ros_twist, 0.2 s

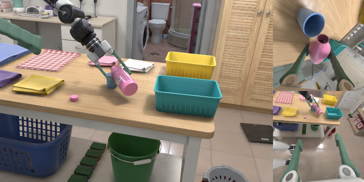R 403 -20 1160, 17 75 -64, 95 4 30, 124. L 461 576 896, 70 -6 -71, 66 44 61, 61. Camera 733 -414 1302, -18 89 -41, 97 22 5

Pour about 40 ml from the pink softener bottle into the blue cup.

right_twist: {linear: {x: 0.000, y: 0.000, z: 0.000}, angular: {x: 0.00, y: 0.00, z: 0.00}}
right_gripper: {position: 0.124}
left_twist: {linear: {x: 0.002, y: -0.004, z: 0.001}, angular: {x: -0.07, y: -0.05, z: 0.00}}
left_gripper: {position: 0.052}
